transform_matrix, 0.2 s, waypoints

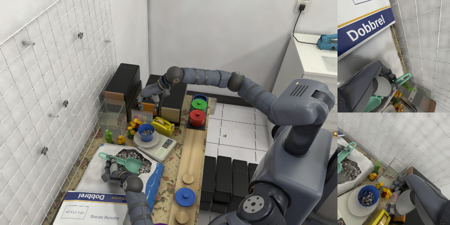R 676 -112 190, 4 4 -100, 93 37 5, 44, tips 15 17 124, 24 76 125, 6 77 125, -9 40 66, -21 39 60. L 683 170 104, 69 -73 2, -44 -39 81, 0, tips 19 -40 124, 20 -54 125, 4 -51 126, -12 -50 120, -27 -48 109. Base. Camera 125 691 1044, 36 -65 -67, -86 -50 3
right matrix: -0.372 0.927 0.041 0.676 0.928 0.371 0.042 -0.112 0.024 0.054 -0.998 0.190; gripper: 0.044; thumb: 0.015 0.017 0.124; index: 0.024 0.076 0.125; middle: 0.006 0.077 0.125; ring: -0.009 0.040 0.066; little: -0.021 0.039 0.060
left matrix: 0.583 -0.436 0.686 0.683 0.564 -0.390 -0.728 0.170 0.585 0.811 0.019 0.104; gripper: 0.000; thumb: 0.019 -0.040 0.124; index: 0.020 -0.054 0.125; middle: 0.004 -0.051 0.126; ring: -0.012 -0.050 0.120; little: -0.027 -0.048 0.109
base: 0.000 0.000 0.000

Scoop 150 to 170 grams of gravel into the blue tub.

right matrix: -0.372 0.927 0.039 0.677 0.928 0.371 0.042 -0.112 0.024 0.052 -0.998 0.189; index: 0.024 0.075 0.125; ring: -0.010 0.041 0.066; little: -0.021 0.039 0.059
left matrix: 0.622 -0.376 0.687 0.690 0.597 -0.339 -0.727 0.173 0.506 0.862 0.014 0.097; thumb: 0.020 -0.071 0.108; index: 0.020 -0.036 0.118; middle: 0.005 -0.041 0.121; ring: -0.012 -0.048 0.120
